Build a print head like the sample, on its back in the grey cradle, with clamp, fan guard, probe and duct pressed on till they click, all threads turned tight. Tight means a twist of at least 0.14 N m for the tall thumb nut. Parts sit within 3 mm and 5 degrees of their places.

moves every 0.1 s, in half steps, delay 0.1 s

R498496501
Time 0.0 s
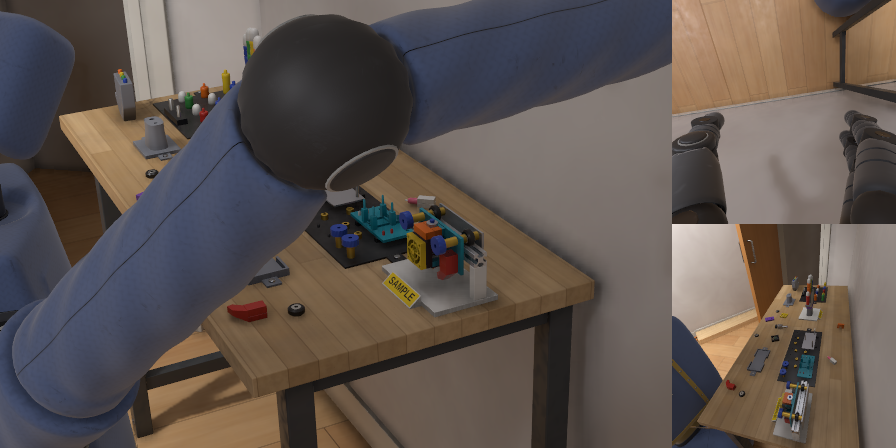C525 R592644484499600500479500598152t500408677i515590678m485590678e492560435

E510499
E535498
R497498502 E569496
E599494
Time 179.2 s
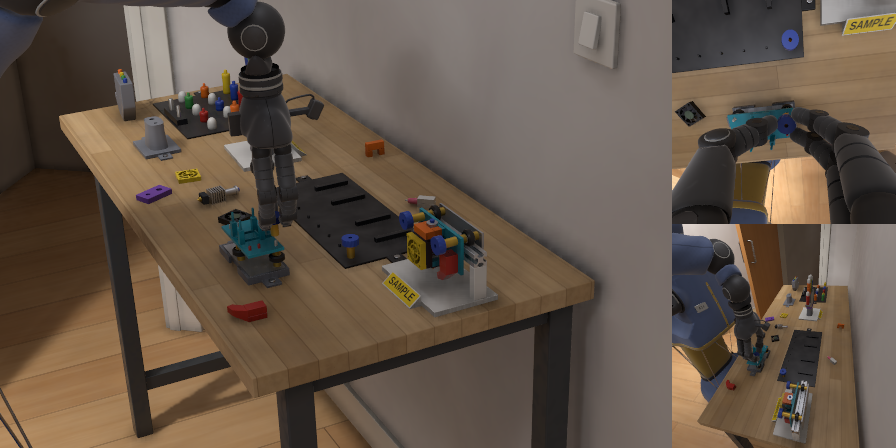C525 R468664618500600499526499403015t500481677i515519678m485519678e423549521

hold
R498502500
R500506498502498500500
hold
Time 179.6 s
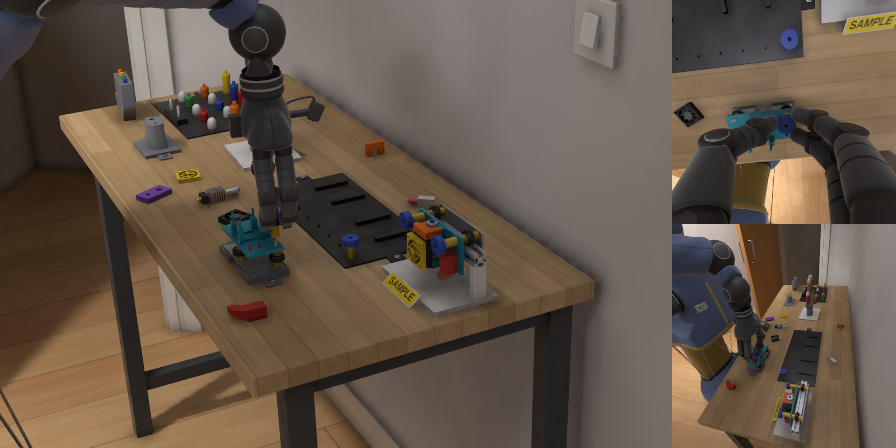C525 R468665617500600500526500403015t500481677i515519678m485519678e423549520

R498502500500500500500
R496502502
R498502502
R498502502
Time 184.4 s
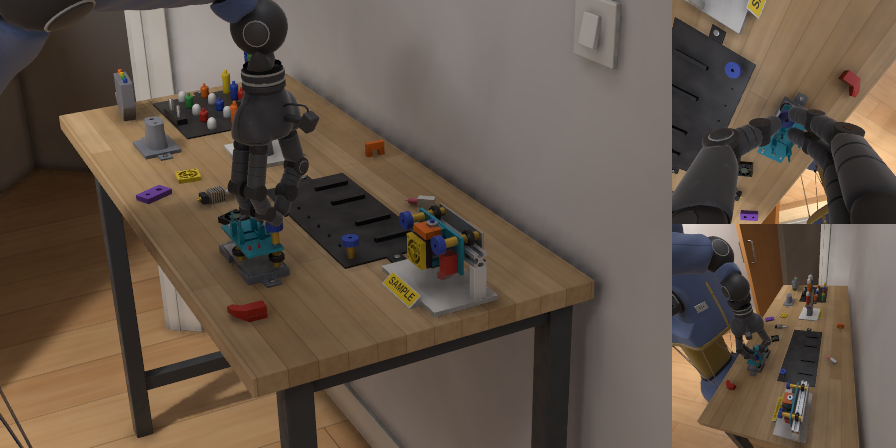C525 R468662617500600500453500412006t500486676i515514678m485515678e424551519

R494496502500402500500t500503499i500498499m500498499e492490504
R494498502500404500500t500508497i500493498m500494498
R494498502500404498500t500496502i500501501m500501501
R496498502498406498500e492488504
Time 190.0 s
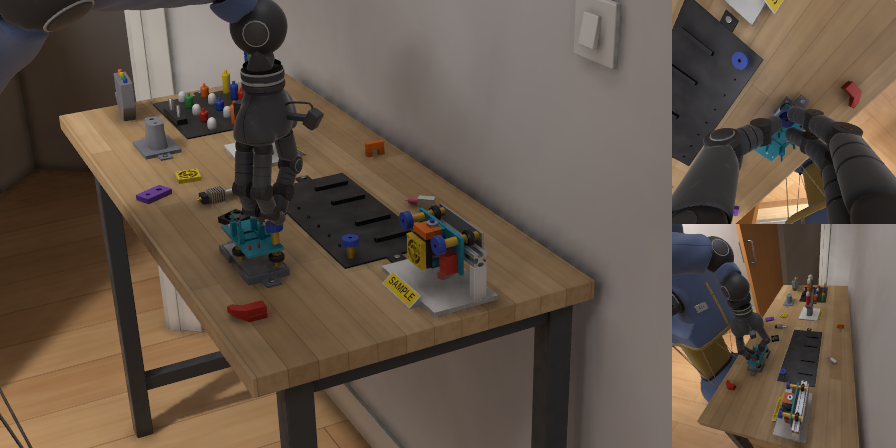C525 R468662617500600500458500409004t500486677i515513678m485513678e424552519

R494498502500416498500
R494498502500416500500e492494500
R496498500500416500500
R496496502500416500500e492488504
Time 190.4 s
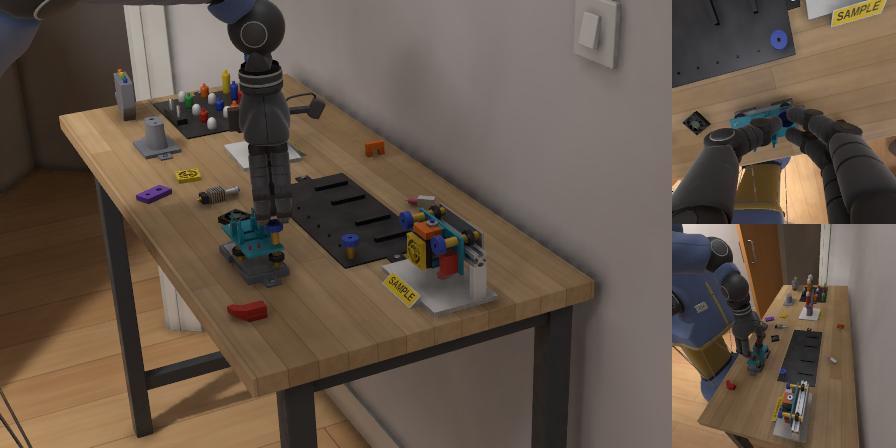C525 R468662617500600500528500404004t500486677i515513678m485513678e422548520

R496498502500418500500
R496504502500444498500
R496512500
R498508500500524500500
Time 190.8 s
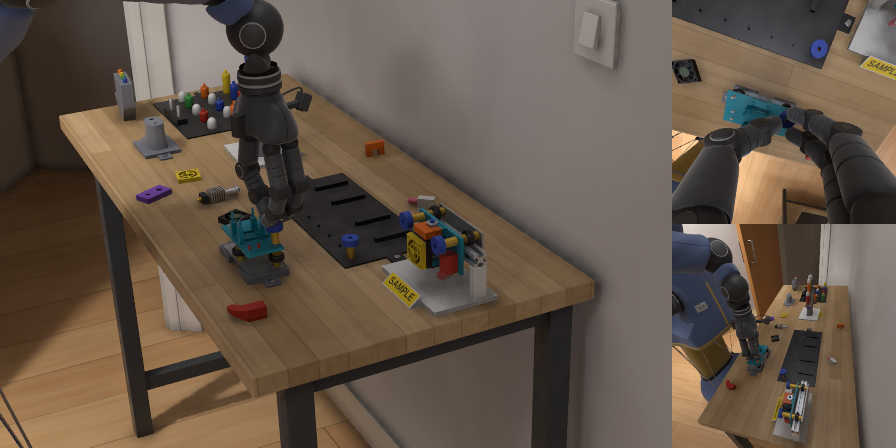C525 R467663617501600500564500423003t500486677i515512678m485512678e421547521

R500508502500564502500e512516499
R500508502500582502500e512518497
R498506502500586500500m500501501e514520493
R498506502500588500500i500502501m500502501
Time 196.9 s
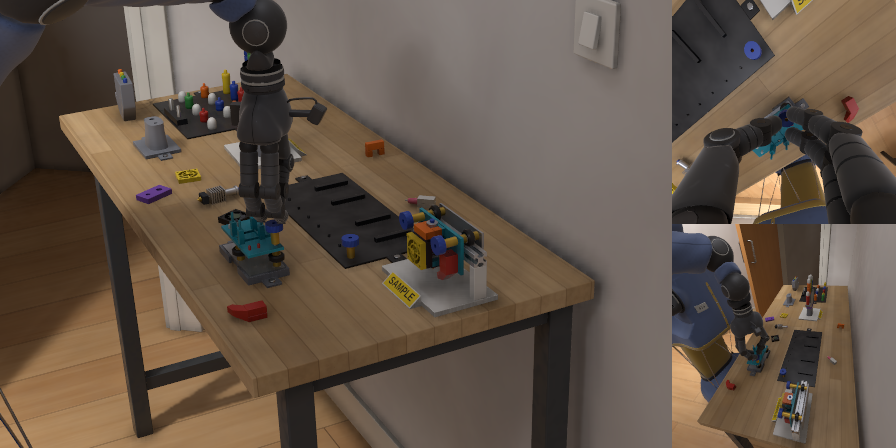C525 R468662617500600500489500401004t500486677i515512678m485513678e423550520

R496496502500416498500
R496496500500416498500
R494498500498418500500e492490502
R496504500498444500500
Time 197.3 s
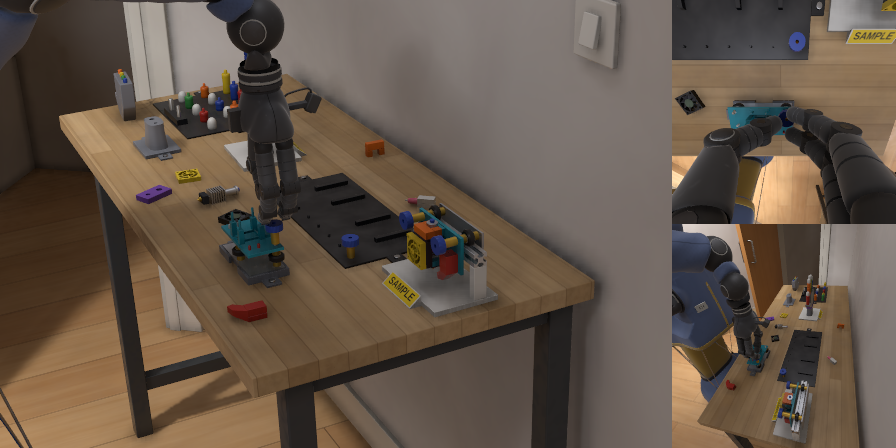C525 R468662617500600500543500410004t500486677i515512678m485513678e421548520

R498510502
R500510502500524500500
R500504502502564500500e510516492
R498504502502582500500i500501500
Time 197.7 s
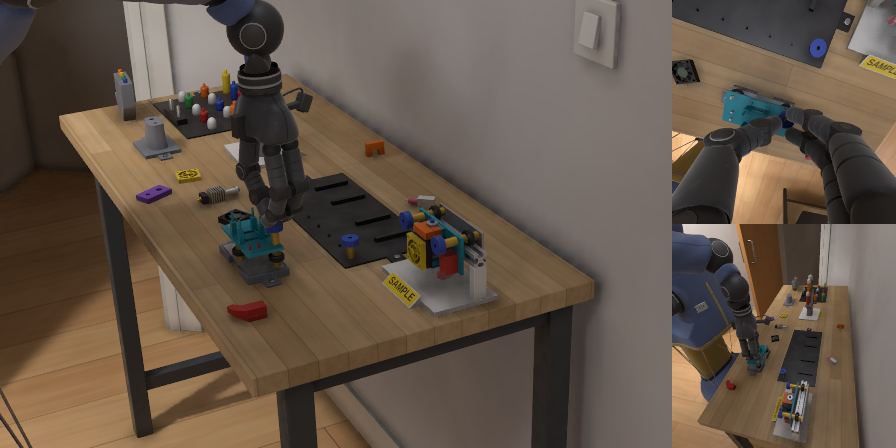C525 R468663617500600499553499415003t500486677i515511678m485513678e422547521

R498504502500586500500
R500504502500586500500e512520493
R500504502502588500500i500502501
R500504502502588500500e510518490
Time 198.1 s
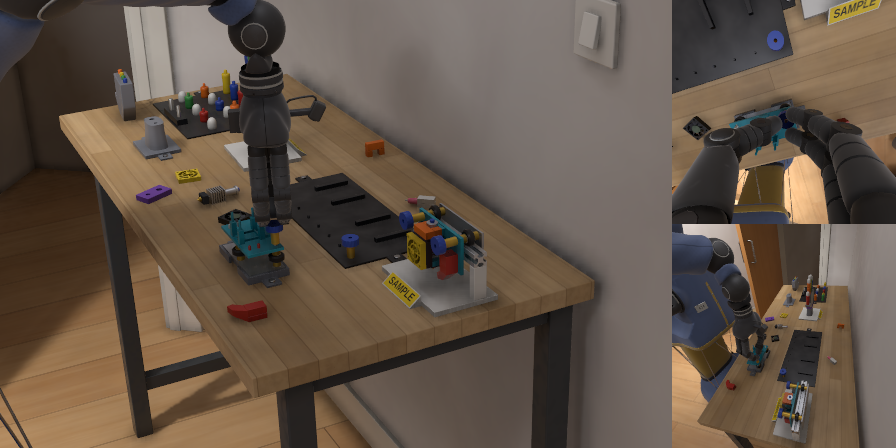C525 R468663617500600499500499400003t500486677i515512678m485512678e423549520

R500504502500586500500
R500504502500586500500
R500504500502586500500i500502501m500501501e509520488
R500504500502588500500
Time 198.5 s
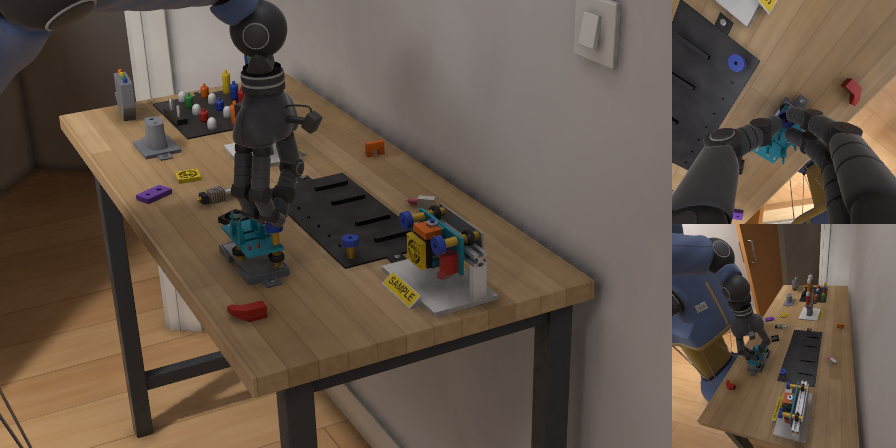C525 R468663617500600499440499420003t500486677i515512678m485512678e425552519

R500504500500584500500
R500498500500558500500i500503501
R498490502
R496490502500478498500e492492500
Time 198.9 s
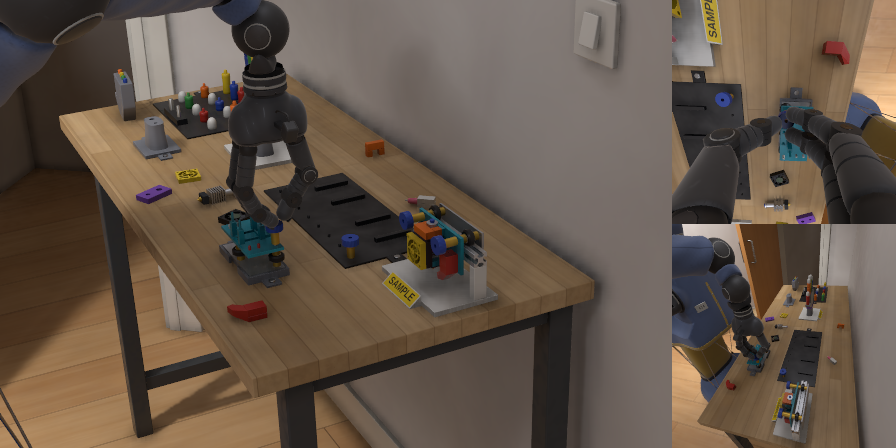C525 R469663617499600500407499463004t500486677i515512678m485513678e426555518

R496492504500438498500i500499500e490486504
R496494504500420500500e494490504
R496498504500416500500
R496498504500416500500
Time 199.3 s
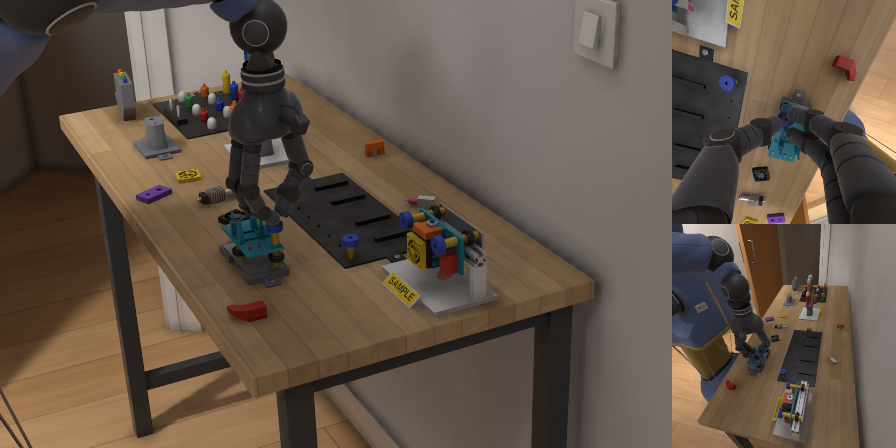C525 R468662617500600500432500427004t500486677i515513678m485513679e424552519

R496496502500416498500e494490504
R496496502500416498500
R494496502500416500500
R494498502498416500500e494492504
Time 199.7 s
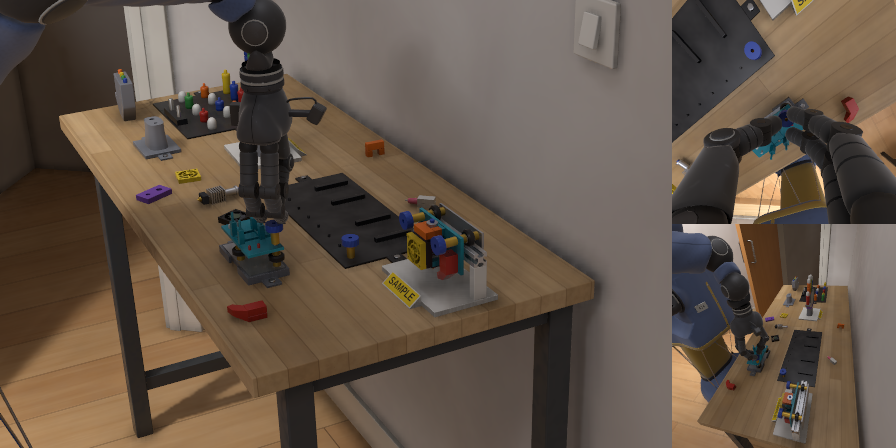C525 R468662617500600500489500401004t500486677i515513678m485513679e423550520

R496498502498416500500
R496498502500416500500e490490504
R496498500500418500500
R496502500500444500500
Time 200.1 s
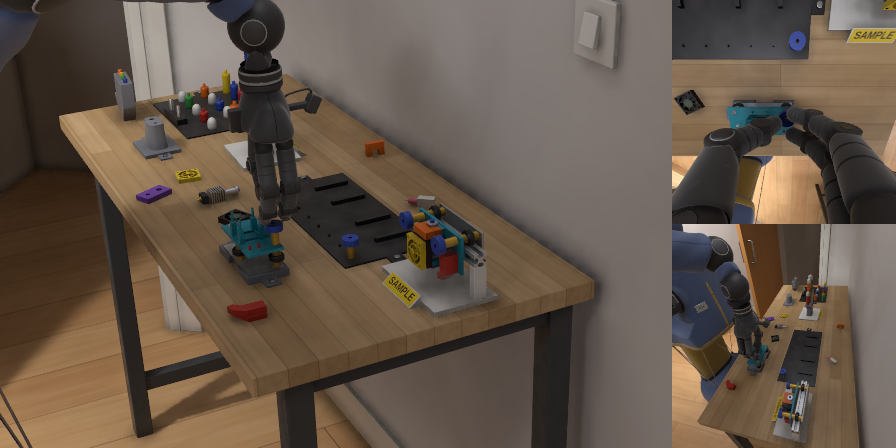C525 R468662617500600500550500413004t500486677i515513678m485513679e421546521

R496510500500480500500
R498510500500524500500
R500504502500562500500m500499500e510514494
R500504502500582500500
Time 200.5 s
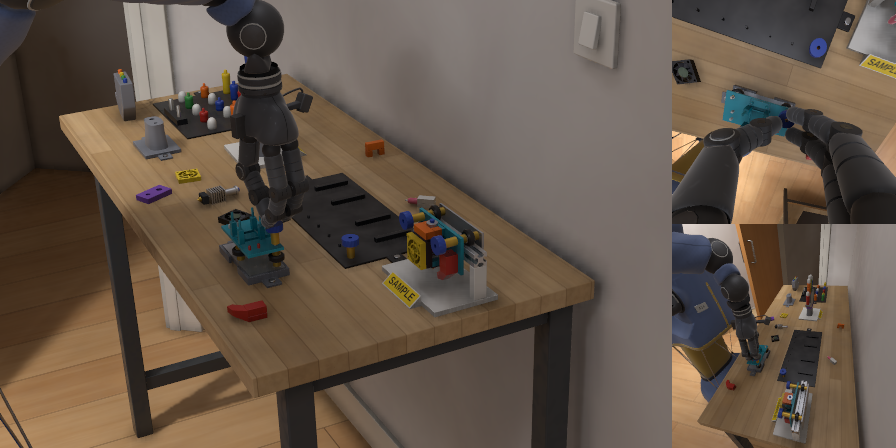C525 R467663617500600500558500419004t500486677i515512678m485513678e421547521

R500504504500588500500e512516493
R500504502502588500500
R500504502502586500500
R500504502500586500500e512518493
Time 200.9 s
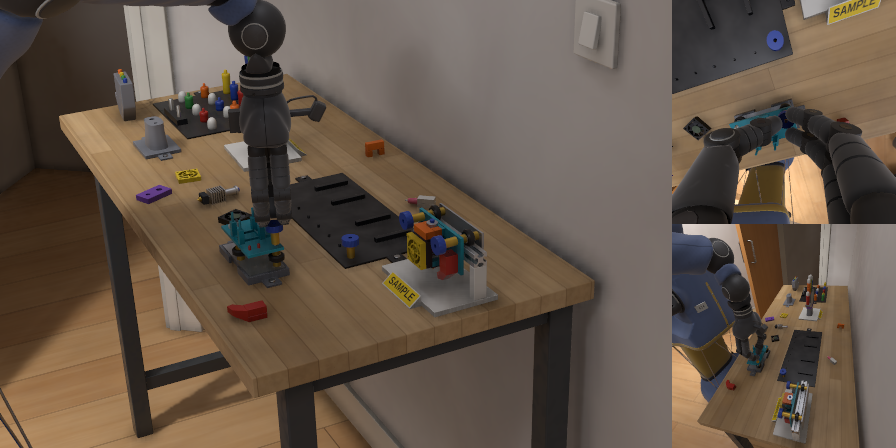C525 R468663617500600500500500400003t500486677i515512678m485513678e423549520

R500504502500584500500i500502501
R500504502500558500500i500503501m500500501
R498504502500526500500
hold
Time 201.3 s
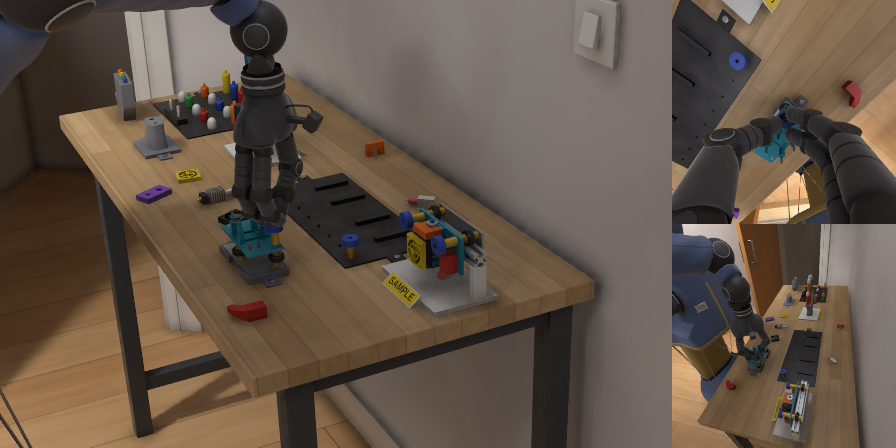C525 R468663617500600499448499415003t500486677i515511678m485512678e425552519

Ri500503501m500501501
R498504502502502498500
R500504502502528498500e502508492
R500504500500564500500i500503501
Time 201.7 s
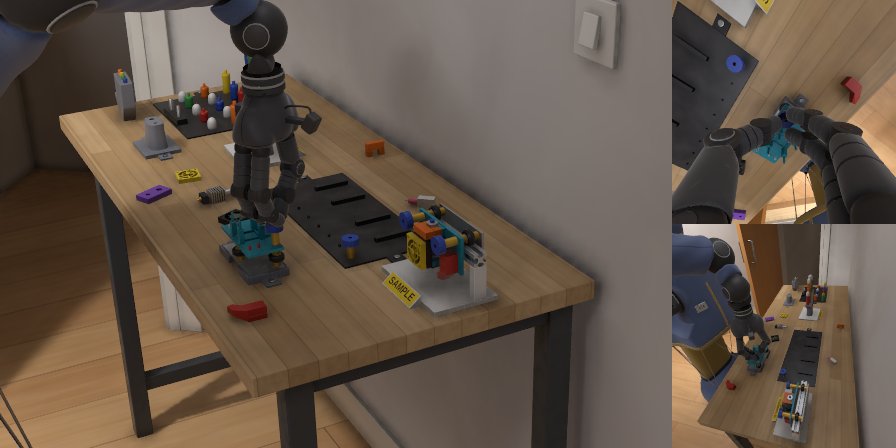C525 R468663617500600500445500416003t500486677i515512678m485512678e425552519

R500504500500582500500
R500504500500584500500m500501501e508518490
R500504500500558500500
R498504500500524498500
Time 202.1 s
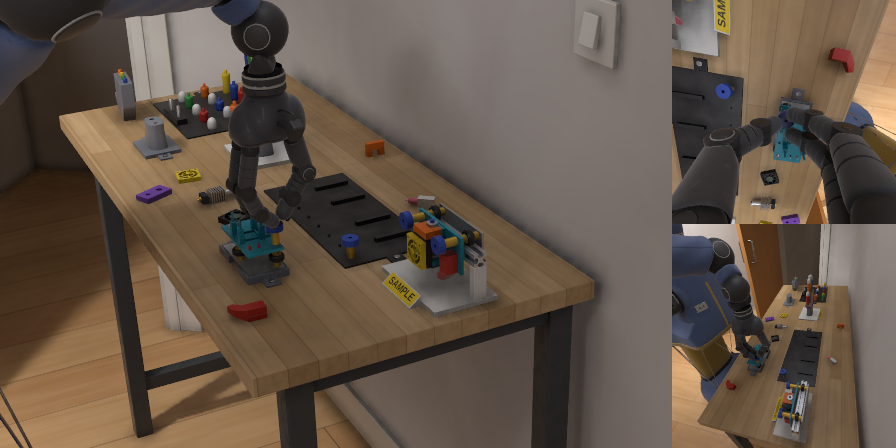C525 R469663617499600500408499460004t500486677i515513678m485512678e426554518

R498504500500506498500
hold
Ri500503502m500502501
R500498502
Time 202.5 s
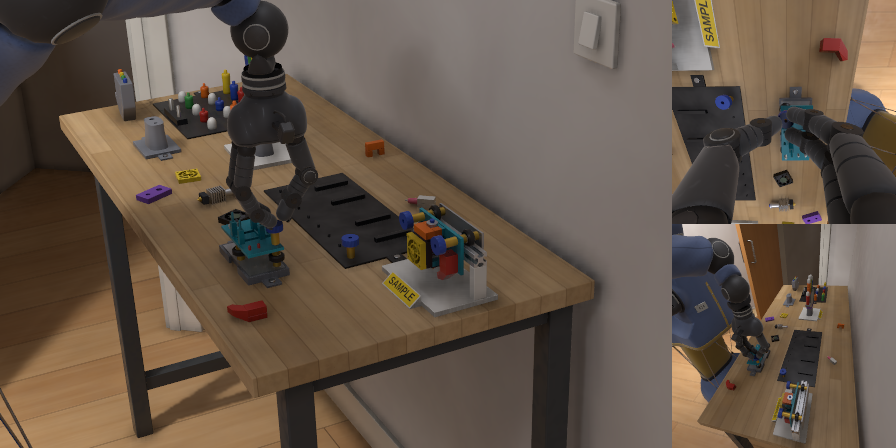C525 R469663617500600500406500465003t500486677i515513678m485512678e426555518

R500490502
R498490502500472500500i500502501
R496492504500438498500i500499500m500499500e494492502
R496496504500420498500i500498499e492488506
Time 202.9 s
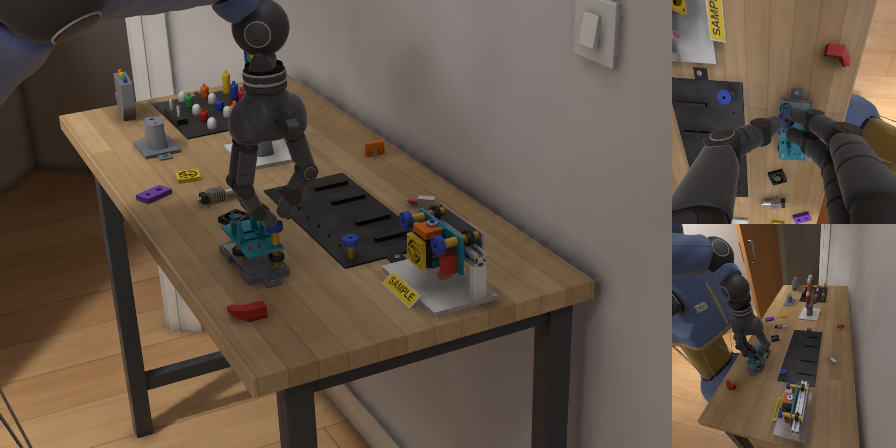C525 R469662617500600500416500445005t500486677i515515679m485514679e425553518

R494496504498416500500
R496498504500416500500
R496496504500416500500e494492502
R496496502500416500500
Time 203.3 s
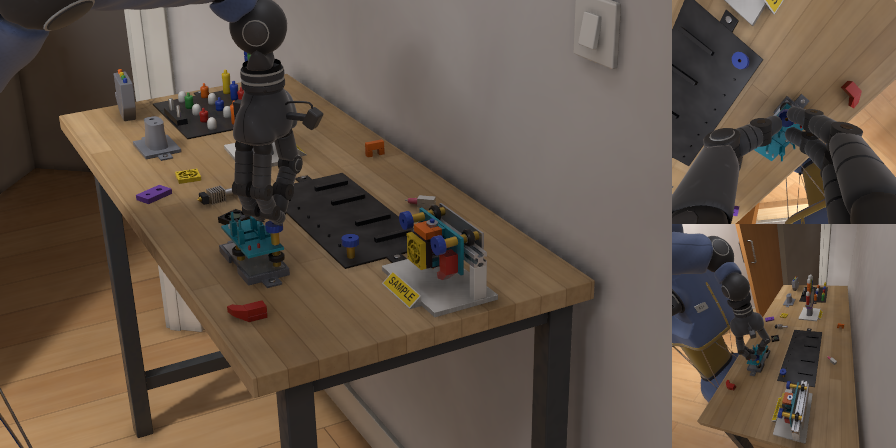C525 R468662617500600500458500409004t500486677i515513678m485513679e424552519

R494496502500416500500e492490502
R494500502500416500500
R496498502500416498500
R496498500500416498500e492490502
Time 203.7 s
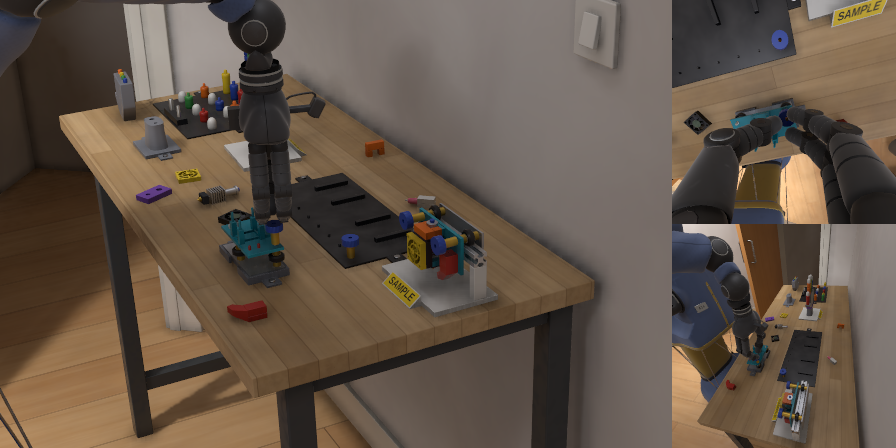C525 R468662617500600500528500404004t500486677i515513678m485513678e422548520

R496498500498418500500
R496502502500444500500
R496510500500480500500
R498510500500524500500
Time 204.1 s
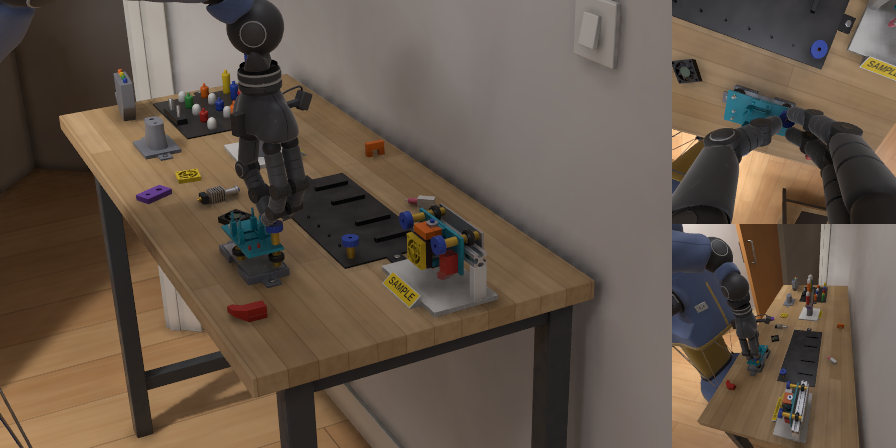C525 R467663617500600500564500423004t500486677i515513678m485513678e421546521

R500504502500562500500e510514496
R500504502500582500500
R498504502500588500500m500501500e512518493
R500504502502588500500
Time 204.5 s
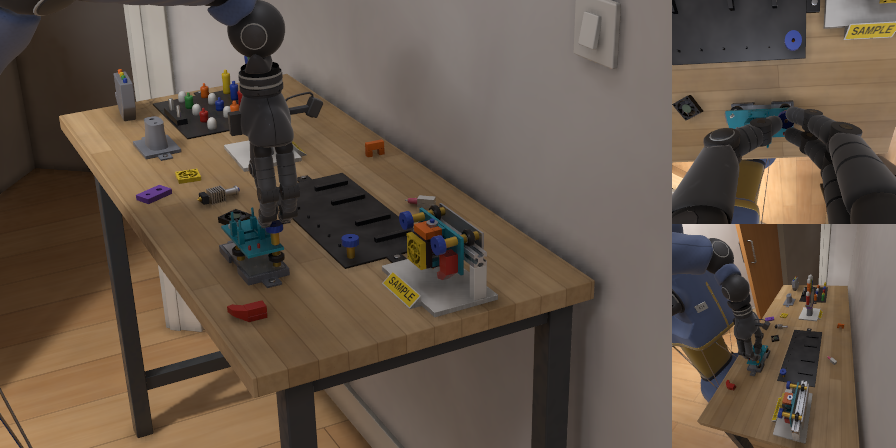C525 R468663617500600499524499403003t500486677i515512678m485512678e422548521

R500504502502586500500e510520490
R498504502500586500500
R498504502500586500500i500502501
R500504502502586500500m500501501e510518490
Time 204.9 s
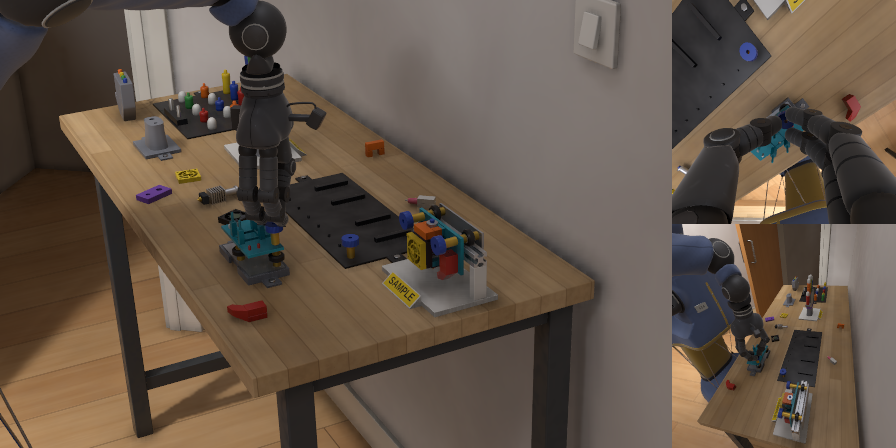C525 R468663617500600499461499408003t500486677i515511677m485512677e424551520

R500504500502588500500i500503501
R500502500500588500500m500501502
R500502500500584500500e508518492
R500498500500558500500i500503502
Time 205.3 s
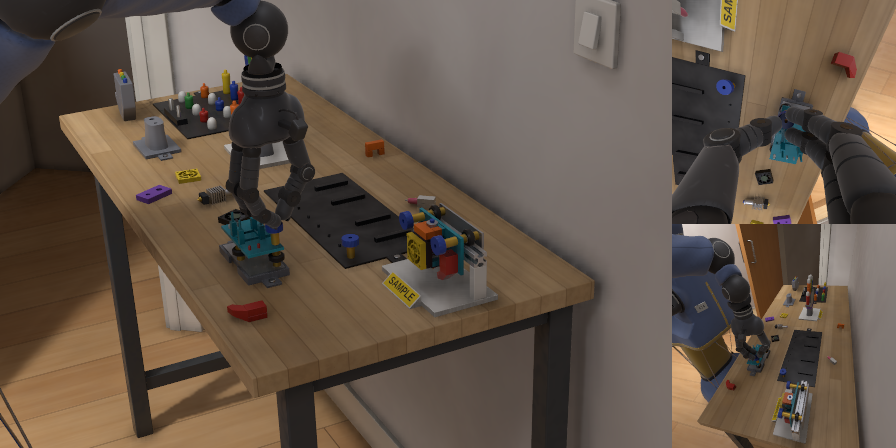C525 R469663617500600500414500449003t500486677i515512678m485512678e426554519

R498490502
R498490504500478498500
R496492504500438498500i500499500e494492500
R496496502500420500500i500498499m500499499e494488502
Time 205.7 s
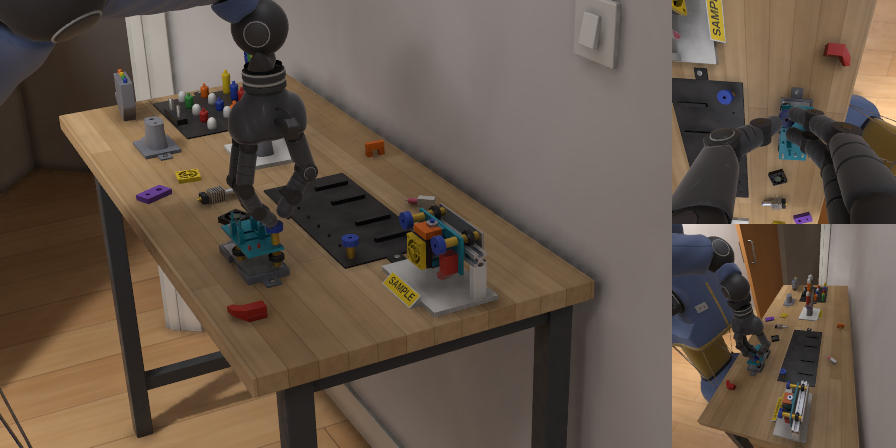C525 R469662617500600500416500445005t500486677i515514679m485514679e425553519

R496496504500416500500
R496498504500416500500
R496498502500416500500e492492504
R496496502500416500500
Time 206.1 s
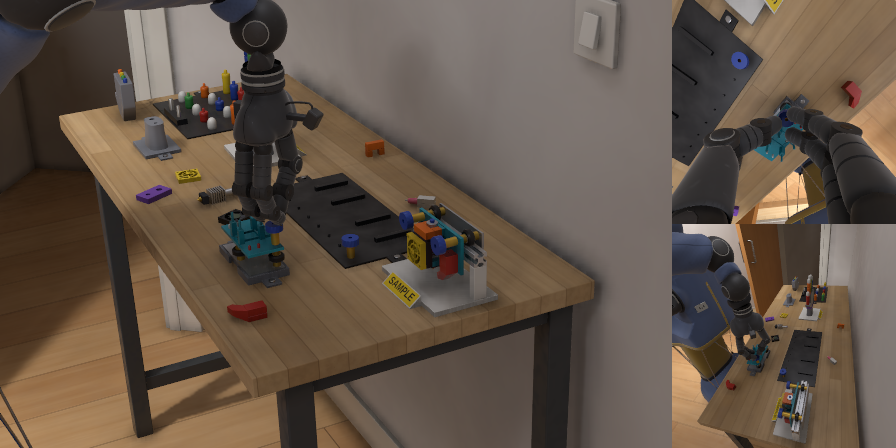C525 R468662617500600500458500409004t500486677i515513678m485512678e424552519

R494496502500416498500
R494498502500416498500e494490502
R496498502498416500500
R496496502498416500500
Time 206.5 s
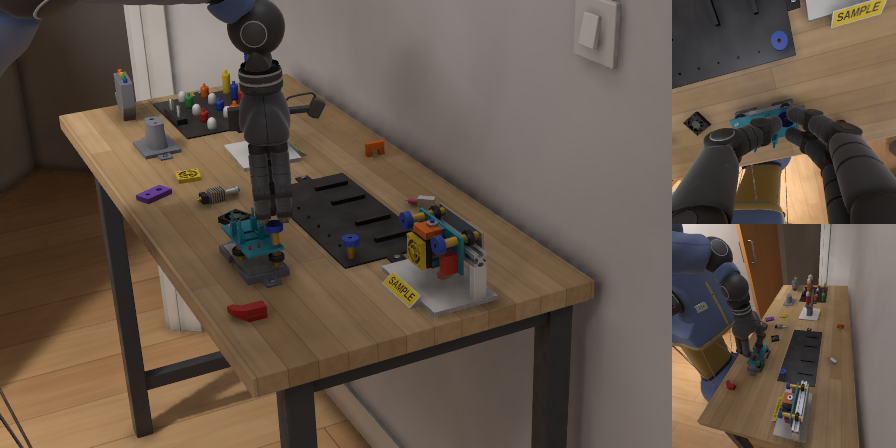C525 R468662617500600500528500404004t500486677i515513678m485512678e422548521

R494498500500418500500e490494500
R496504500500444500500
R496510500
R500510502500524500500
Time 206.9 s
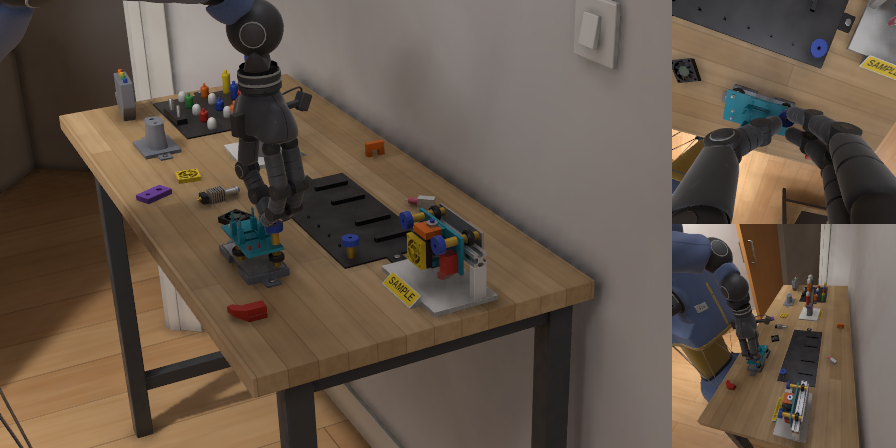C525 R467663617500600499564499423003t500486677i515513678m485512678e421547522

R500504502502564500500
R500504502502582500500e512518493
R500504502500586500500
R498504504500586500500i500502501
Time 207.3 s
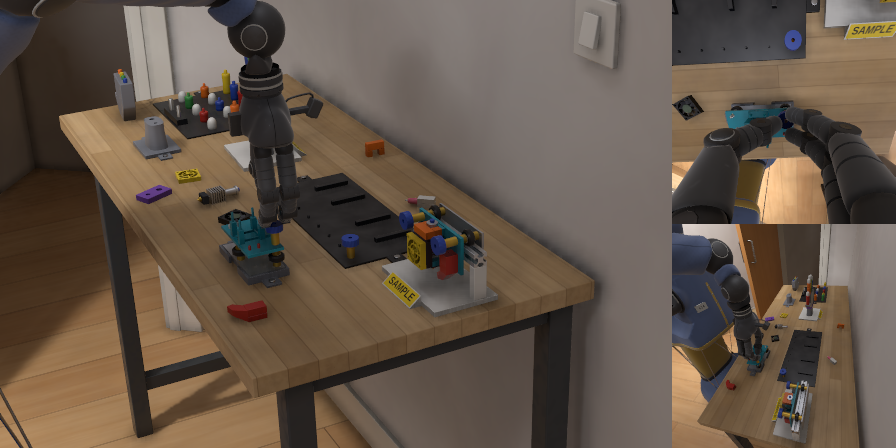C525 R468663617500600500516499401003t500486677i515511678m485512678e423549521

R500504502502588500500i500502501e510520490
R500504502502586500500i500502501
R500504502500586500500m500500501
R500504500500588500500i500503501e512518493
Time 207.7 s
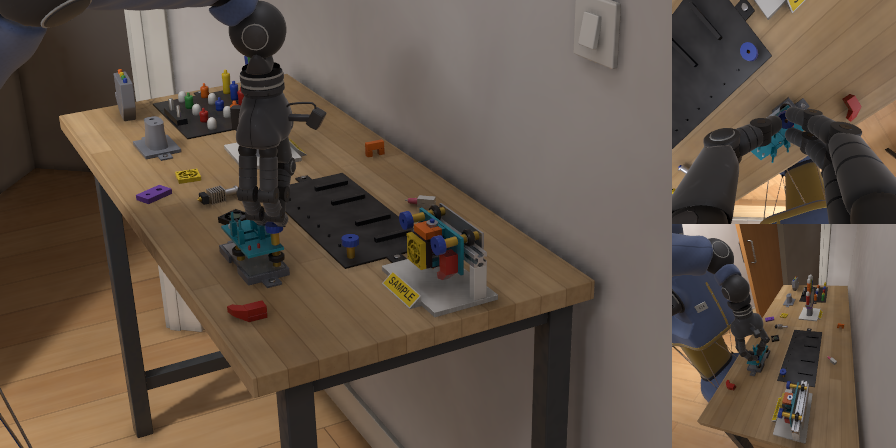C525 R468663617500600500461500408003t500486677i515512678m485513678e424551520

R500504500500588500500
R500504500502586500500e509520488
R500504500502584500500i500503501
R498498500500558500500
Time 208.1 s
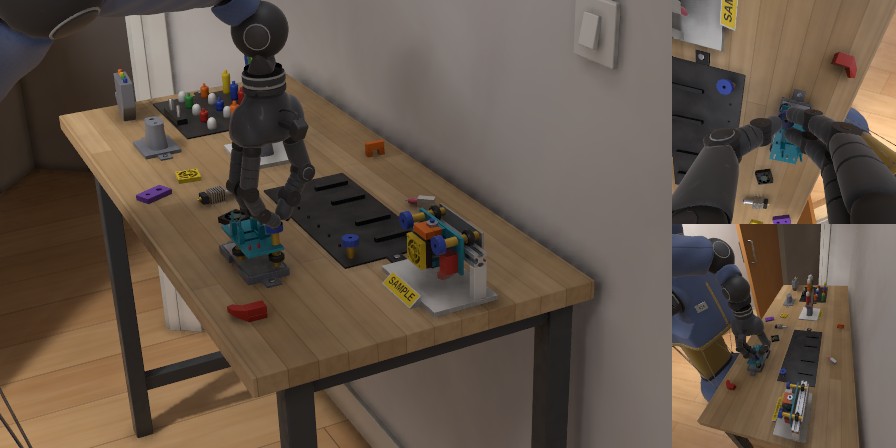C525 R469663617500600500410500456003t500486677i515512678m485512678e426554518

R498490502
R498490504500478498500m500501501
R498492504500438498500i500499500e492490502
R496496502500420500500m500500499e492486504
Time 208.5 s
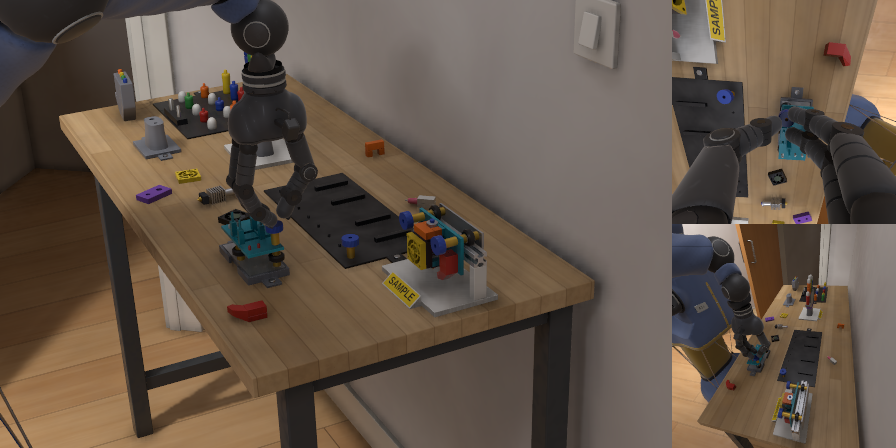C525 R469662617500600500417500445005t500486677i515514679m485513679e425553518

R496496504500416500500
R496498504500416500500
R496498502500416498500e492492504
R496496502500416498500
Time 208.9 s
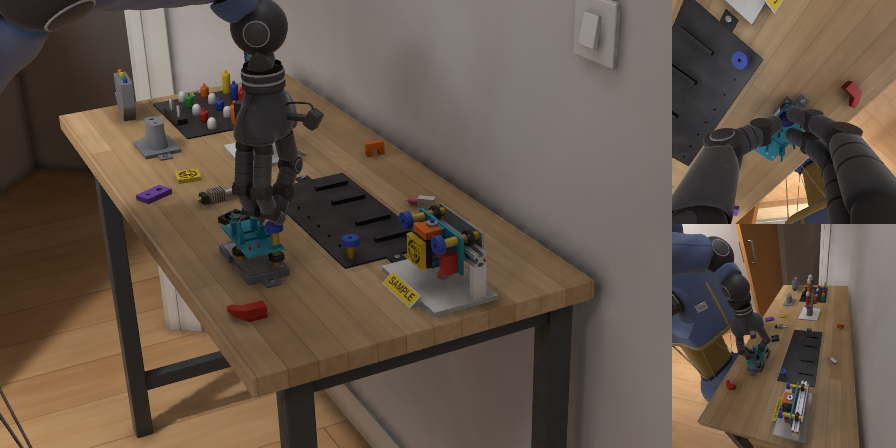C525 R468662617500600500458500409004t500486677i515513678m485513678e424552519

R494496502498416500500
R494498502498416500500e494490504
R496498502500416500500
R494496500500416500500
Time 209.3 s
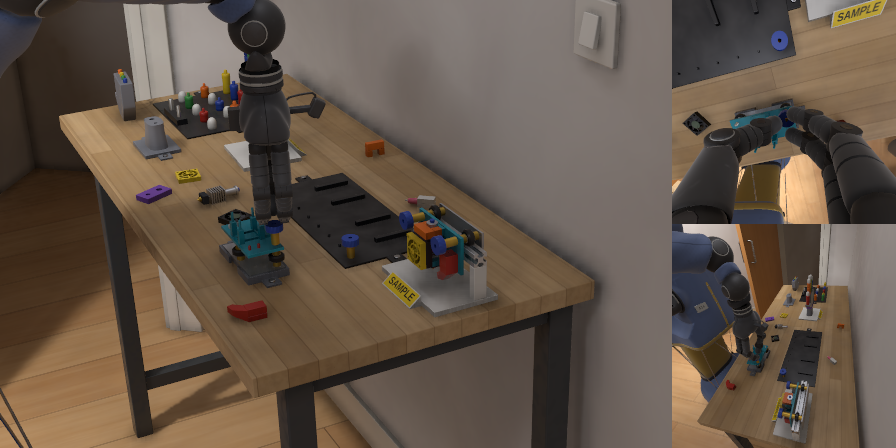C525 R468662617500600500528500404004t500486677i515513678m485513678e422548521

R494498500500418500500e492490502
R496504500500444500500
R498510502
R500510502500524500500
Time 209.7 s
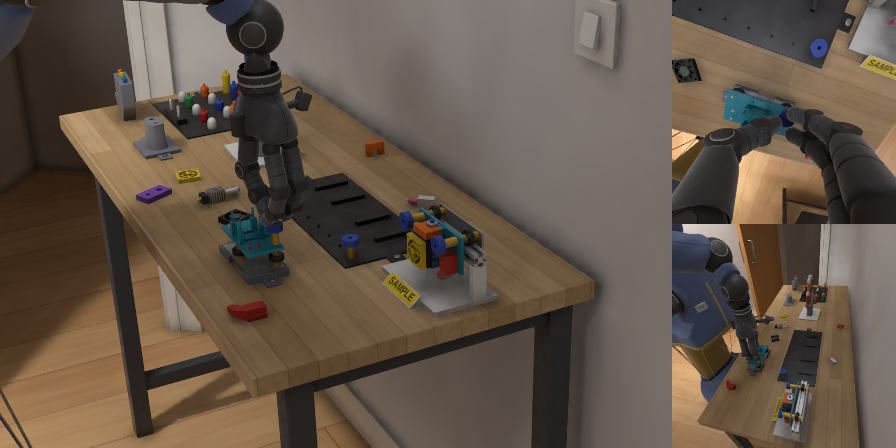C525 R467663617500600500564500423004t500486677i515513678m485513678e421547521

R500504502500562500500
R500504502500582500500e512518493
R500504502500588500500m500499501
R498504502500588500500e510518492
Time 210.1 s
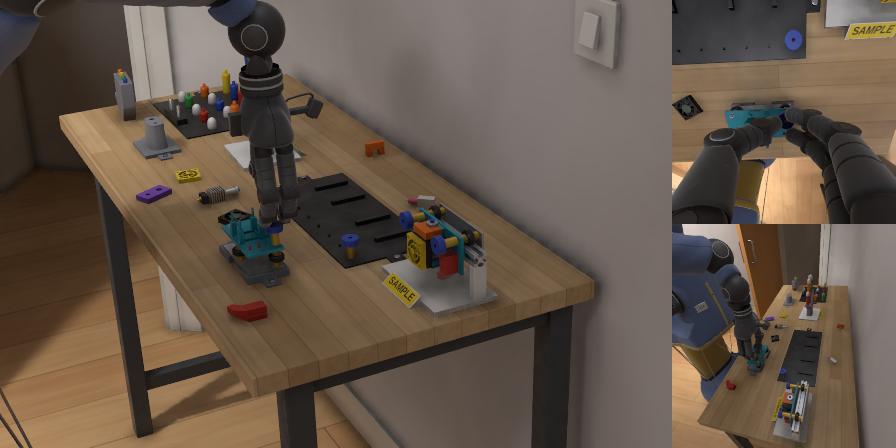C525 R468663617500600499524499403003t500486677i515511677m485513677e422548521

R500504502502586500500i500503501
R500504502502586500500e510520490
R500504502500584500500i500503501m500500501
R500504502500558500500
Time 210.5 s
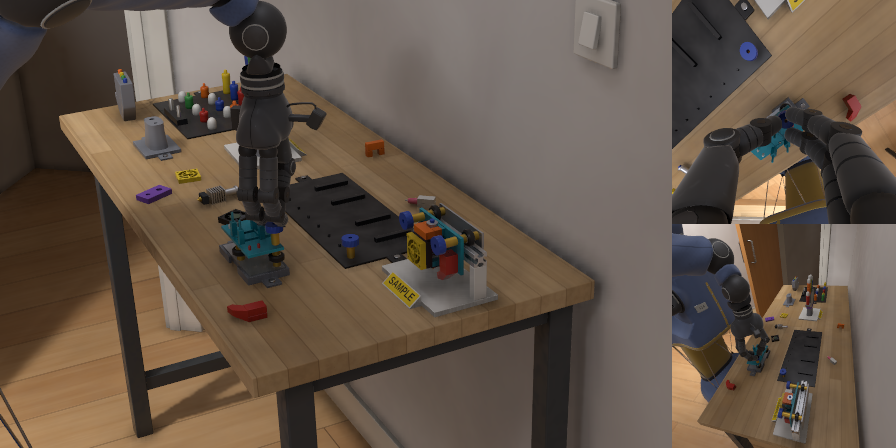C525 R468663617500600500461500408003t500486677i515511678m485512678e424551520

R498504502500524500500i500503501
hold
R498504502
R498504502500504498500i500503502m500501502
